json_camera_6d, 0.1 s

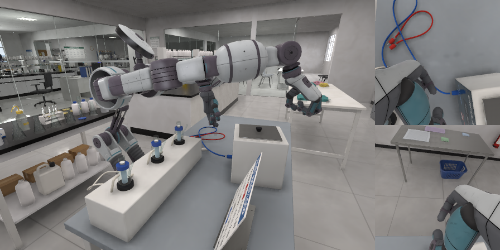R 459 -51 806, 5 73 68, 68 48 -55, 10, tips 24 37 133, 26 80 136, 8 54 93. L 145 -6 946, 22 84 -50, 2 -51 -86, 19, tips 24 -31 134, 25 -86 135, 8 -54 93. Base. Camera 1360, -2 -94 -33
{"right": {"position": [0.459, -0.051, 0.806], "rotation": [0.731, -0.492, 0.472, 0.680, 0.479, -0.555], "gripper": 0.010, "thumb": [0.024, 0.037, 0.133], "index": [0.026, 0.080, 0.136], "middle": [0.008, 0.054, 0.093]}, "left": {"position": [0.145, -0.006, 0.946], "rotation": [0.975, -0.180, 0.128, 0.017, -0.515, -0.857], "gripper": 0.019, "thumb": [0.024, -0.031, 0.134], "index": [0.025, -0.086, 0.135], "middle": [0.008, -0.054, 0.093]}, "base": [0.000, 0.000, 0.000]}

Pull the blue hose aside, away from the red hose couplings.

{"right": {"position": [0.453, -0.058, 0.807], "rotation": [0.729, -0.495, 0.472, 0.682, 0.472, -0.558], "gripper": 0.010, "thumb": [0.025, 0.037, 0.133], "index": [0.026, 0.080, 0.136], "middle": [0.008, 0.054, 0.093]}, "left": {"position": [0.139, -0.012, 0.947], "rotation": [0.974, -0.186, 0.126, 0.012, -0.517, -0.856], "gripper": 0.019, "thumb": [0.024, -0.031, 0.133], "index": [0.026, -0.086, 0.135], "middle": [0.008, -0.054, 0.093]}, "base": [-0.039, 0.001, -0.003]}
